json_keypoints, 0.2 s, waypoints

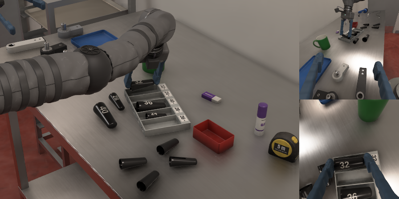R 701 81 910, 7 43 -90, 97 -24 -4, 75. L 479 427 1036, 45 -81 -37, -89 -36 -29, 124. Camera 38 -1047 1668, 44 72 -53, 85 -52 1
{"right": {"points": [692.2, 29.4, 1017.6, 655.0, 92.9, 911.5, 747.0, 70.0, 908.0]}, "left": {"points": [424.6, 524.3, 1080.7, 415.2, 401.2, 1014.8, 542.7, 453.1, 1057.0]}}

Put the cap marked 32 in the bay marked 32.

{"right": {"points": [691.9, 28.6, 1017.8, 656.6, 91.6, 911.7, 744.8, 69.6, 908.3]}, "left": {"points": [424.6, 524.3, 1080.6, 415.2, 401.2, 1014.7, 542.7, 453.1, 1056.9]}}
